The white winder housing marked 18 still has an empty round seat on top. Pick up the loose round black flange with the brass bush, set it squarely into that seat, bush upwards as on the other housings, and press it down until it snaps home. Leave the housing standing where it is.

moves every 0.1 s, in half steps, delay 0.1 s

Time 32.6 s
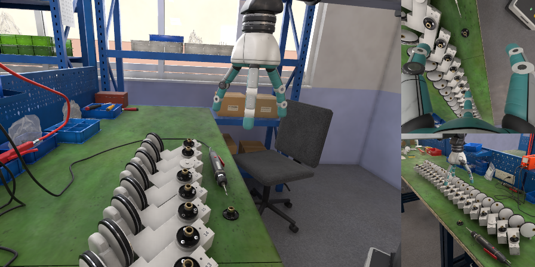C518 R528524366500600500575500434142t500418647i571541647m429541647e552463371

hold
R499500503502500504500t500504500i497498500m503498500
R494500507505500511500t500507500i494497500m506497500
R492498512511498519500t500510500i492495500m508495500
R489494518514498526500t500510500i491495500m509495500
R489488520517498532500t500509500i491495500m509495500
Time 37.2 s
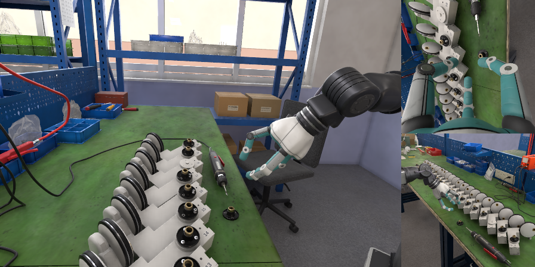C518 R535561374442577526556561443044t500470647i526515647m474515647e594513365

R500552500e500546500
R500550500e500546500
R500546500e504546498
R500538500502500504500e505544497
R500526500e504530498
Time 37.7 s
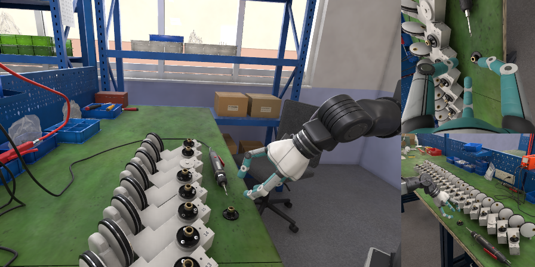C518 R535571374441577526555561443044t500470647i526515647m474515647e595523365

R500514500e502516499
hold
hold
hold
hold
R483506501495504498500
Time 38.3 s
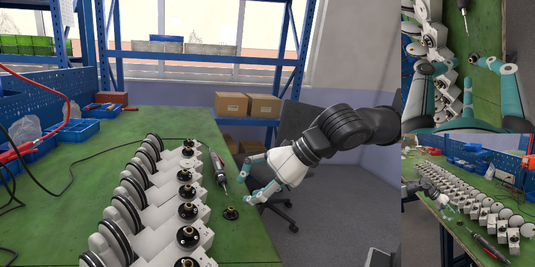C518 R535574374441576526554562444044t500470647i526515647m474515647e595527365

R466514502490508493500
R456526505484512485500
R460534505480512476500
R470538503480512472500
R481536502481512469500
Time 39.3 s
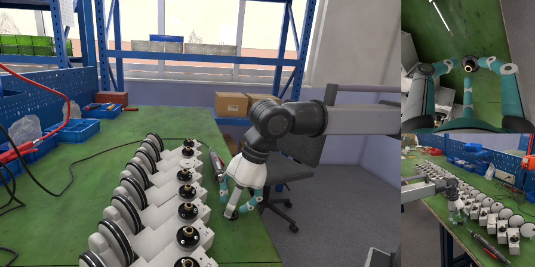C518 R526588374483598508559516421044t500470647i526515647m474515647e560527374

R497508503487506471500t500502500i499499500m501499500
R498504501490504478500t500506500i496498500m504498500
R498502501494504487500
R500500500497502495500t500506500i496498500m504498500
Rt500506500i496498500m504498500
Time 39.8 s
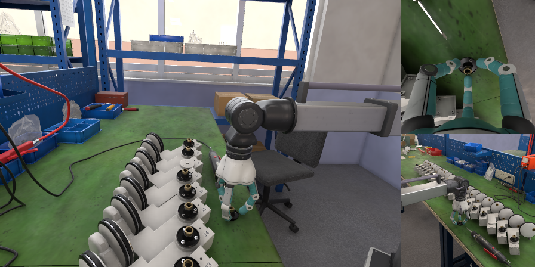C518 R526589374500600500557500418035t500476647i522513647m478513647e550527378

Rt500506500i496498500m504498500
Rt500506500i496498500m504498500
Rt500506500i496498500m504498500
Rt500506500i496497500m504497500
Rt500506500i496497500m504497500
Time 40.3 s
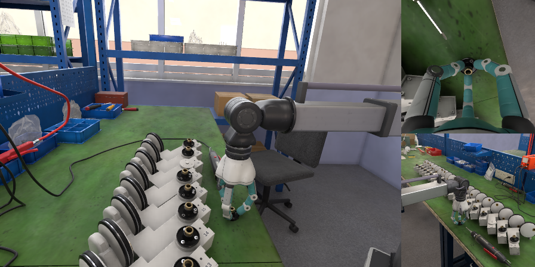C518 R526589374500600500557500418020t500486647i517510647m483510647e550527378

Rt500506500i496497500m504497500
Rt500506500i495498500m505497500
Rt500504497i495497497m505497497
Rt500509494i488493493m512493493
Rt500514491i481489488m519489488
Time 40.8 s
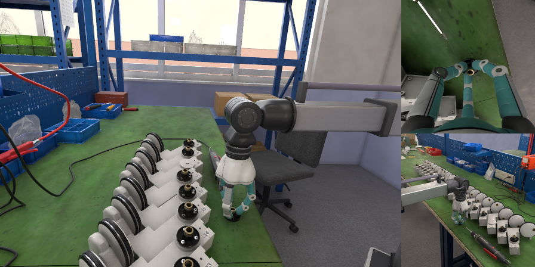C518 R526589374500600500557500418013t500489647i515508647m486508647e550527378

Ri481490488m519490488
Rm518490489
R500498500
R500490500e498490501
R500474500e498474501
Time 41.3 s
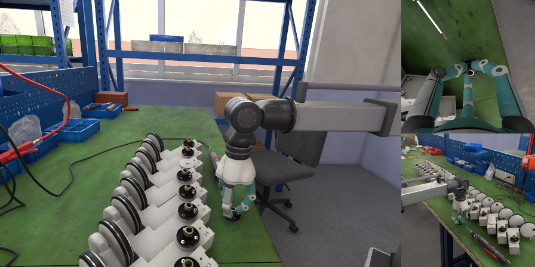C518 R526589374500600500557500418012t500490646i514507646m486508646e550527378

R500458500e498460501
R500446500e499454498
R500440500e499454498
R500440500e499454498
R500440500e500454500
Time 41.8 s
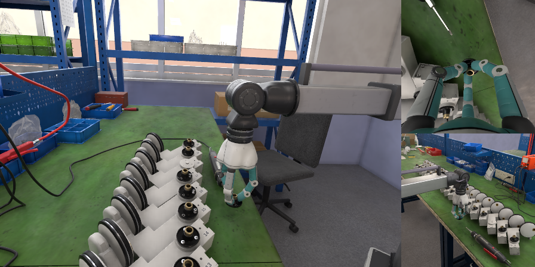C518 R526576374500600500557500418012t500490646i514507646m486508646e550515378

R500448500e500454500
R500462500e498464501
hold
hold
hold
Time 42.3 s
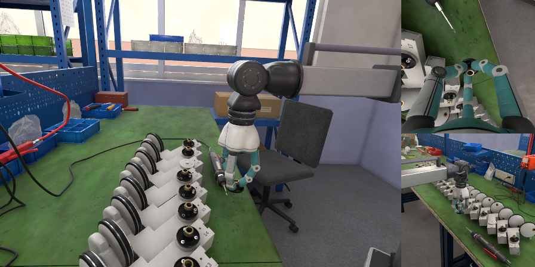C518 R526569374500600500557500418012t500490646i514507646m486508646e550508378

hold
hold
R500500500504502505500
R499500503508506512500
R495496504514510520500
R493492508516512526500
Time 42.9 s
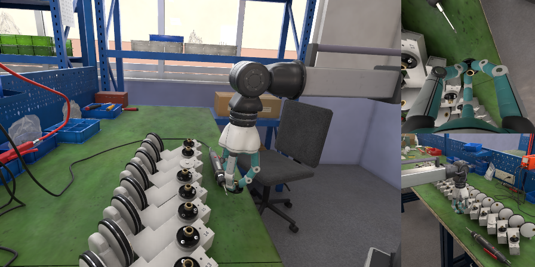C518 R525569375494600504554506416012t500490646i514507646m486508646e554508376

R491488509518512529500
R489484509516512530500
R484480514516514530500
R482478517514516531500
R477474522514516531500i481492489
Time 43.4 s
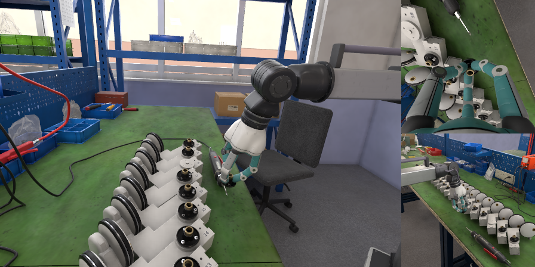C518 R521565379471593521539531413012t500490646i514507646m486508646e564508370

R473470523512516530500
R467468528510518531500
R461468535507520530500
R452472544504522529500
R442476551500526524500
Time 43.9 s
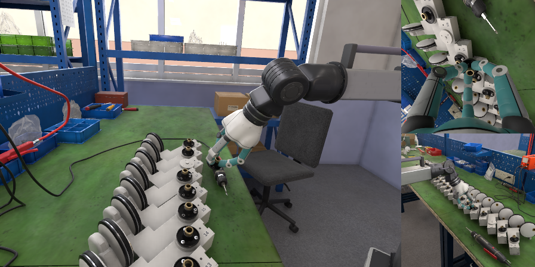C518 R512557387452580535514546412012t500490646i514508646m486508646e565508371

R434490557492528517500
R431502560486530508500
R438516557483528497500
R447524547480526489500
R458530537479524483500
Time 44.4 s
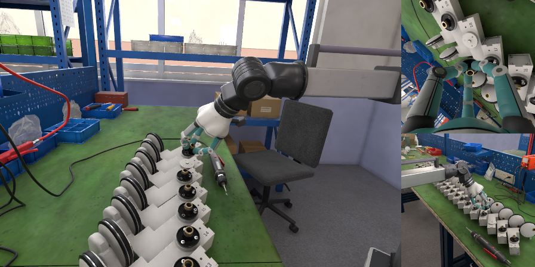C518 R497557400454579540489540409012t500490646i514508646m486508646e550508379

R465532529480522481500
R471530524481520478500
R476526520480520476500
R482520517482518475500
R487516510486514478500
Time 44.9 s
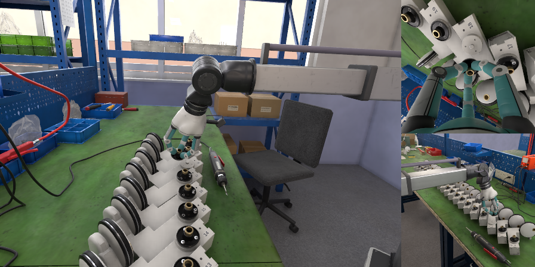C518 R488565408479593530475524406012t500490646i514508646m486508646e524508392

R492510506491510484500
R495506504493506490500
R499502503497504495500
hold
R501500497499500498500
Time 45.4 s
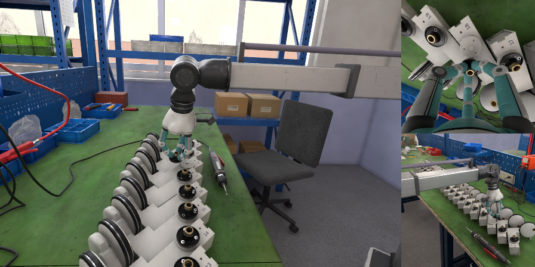C518 R487567409491597525471521407012t500490646i514508646m486508646e517508396

hold
hold
R500500500
hold
R505500502
R513500505
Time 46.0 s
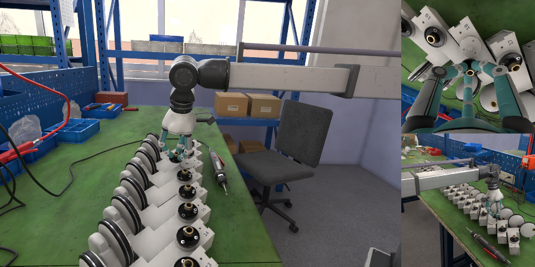C518 R487567409492597524471521407012t500490646i514508646m486508646e517508396

R523500507501498502500
R528500509
R528500509500498500500
R524500509t500512493i480492488m519491488
R518500505498498501500
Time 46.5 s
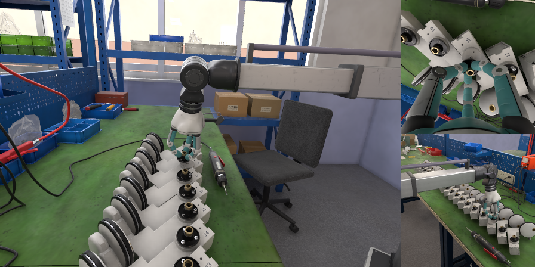C518 R494567411491597524472521406012t500490646i514508646m486508646e524508398

R512498503
hold
hold
R500500500
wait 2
R500502500
hold
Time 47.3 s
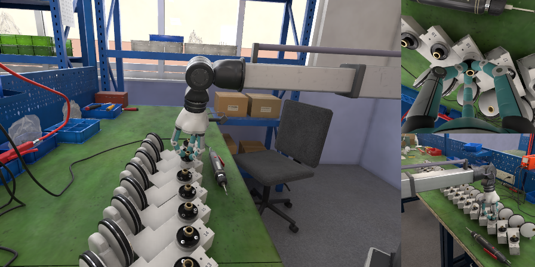C518 R495567412490597524473520406012t500490646i514508646m486508646e526508398

R500504500
R500506500
R500508500
R500508500
R500508500
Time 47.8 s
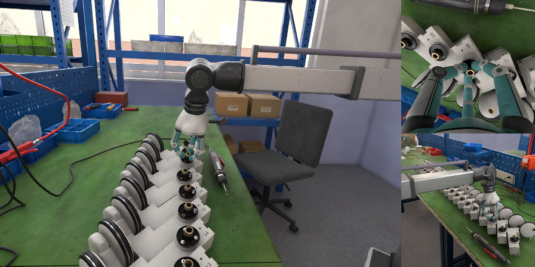C518 R495569412490597524473520406012t500490646i514508646m486508646e526509398

R500510500
R500510500
R500508500
R500508500
R500508500
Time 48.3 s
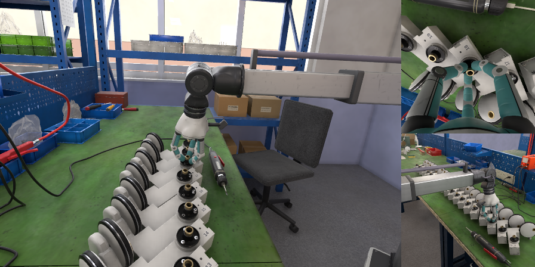C518 R495571412490597524473520406012t500490646i514508646m486508646e526512398

R500508500
hold
R498506501
R496506500
hold
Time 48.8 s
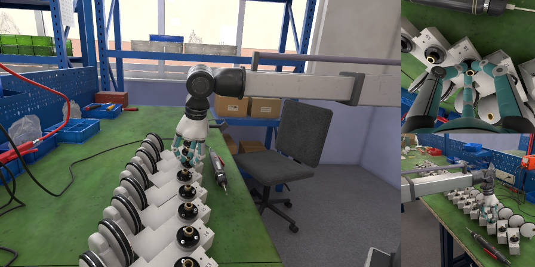C518 R496572412490597524473520406012t500490645i514508645m486508645e526513398

Rt500514493i482490490m517490490
hold
hold
R491506504499500498500
R489506505497500497500
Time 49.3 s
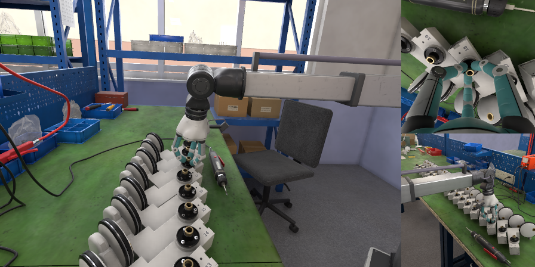C518 R496572411490597524473520406012t500490646i514507645m486507645e526513398

R487508506
R487508506497500497500
hold
R489508505497500499500
R496506500501500502500
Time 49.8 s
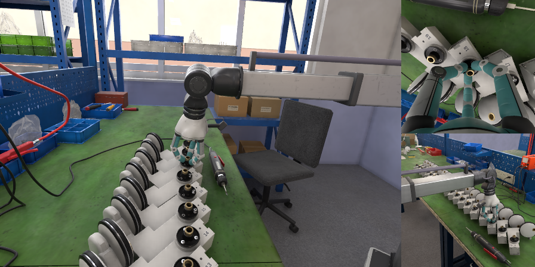C518 R495572412492597523473520406012t500490645i514507645m486508645e524513399

R499506498503500501500
R499506498
R497504499500500500500
hold
hold
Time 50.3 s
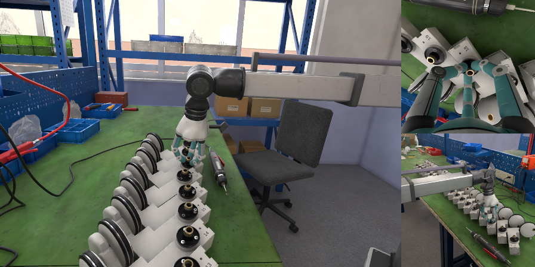C518 R496572412490596525473521406012t500490645i514507646m486507645e526513398

R496502502
R496498502
R496494502
hold
hold
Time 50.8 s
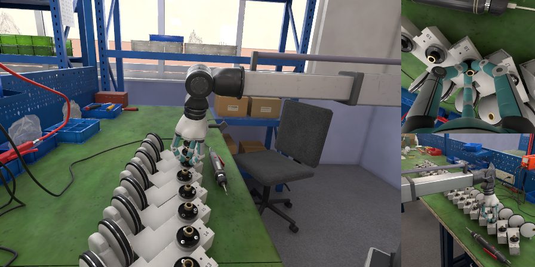C518 R495572412491597524473521406012t500491646i514508646m486508646e526512398

R500498500
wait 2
R500500500497500499500
R500502500495500498500t500510494i486492492m514492492
R500502500493500499500t500503498i495497498m505497498
Rt500499500i501500500m499500500
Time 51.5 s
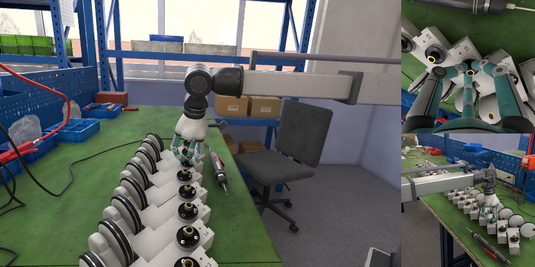C518 R495572412492597522473519406012t500490646i514508646m486508646e525512400

hold
Rt500499500i500501500m499501500
R500498500503498505500t500499500i500501500
R501494497508498512500t500497500i502502500m498502500
R502488495511498519500t500490500i506504500m494504500
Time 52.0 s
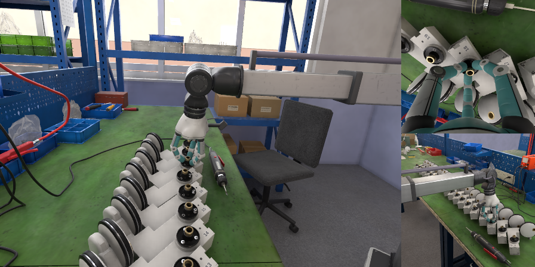C518 R495572412490597522473518405016t500488646i516508646m484509646e526512400

R506480493516498526500t500485500i510506499m491505500
R510474493518498529500t500485501i511506500m489506501
R517470490519498531500i507504501
R537466494519498531500i503502501m496502501
R561464494518498529500i499500500m500501500
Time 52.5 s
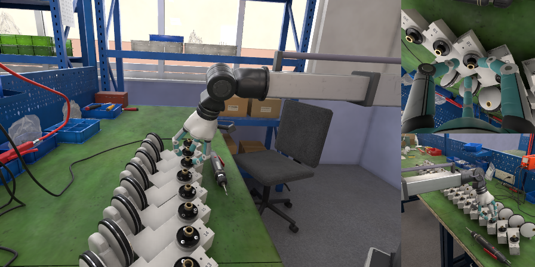C518 R497565410466587535469525408045t500471647i527515646m473515647e546512390

R583466495515498524500m501499500
R592472495514498520500
R591478496508498514500
R582486497506500508500m501500500
R561492498
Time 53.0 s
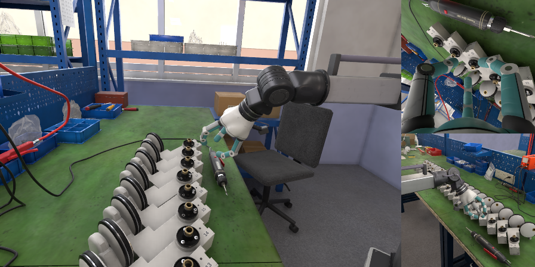C518 R519558409451575544466530411044t500470647i526515646m474515647e576512385

R539498500501500502500
R518500501
hold
hold
hold
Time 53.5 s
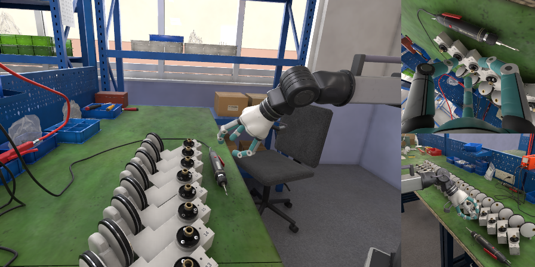C518 R526557409450574545465530411044t500470647i526515646m474515647e581512385

hold
hold
hold
hold
hold
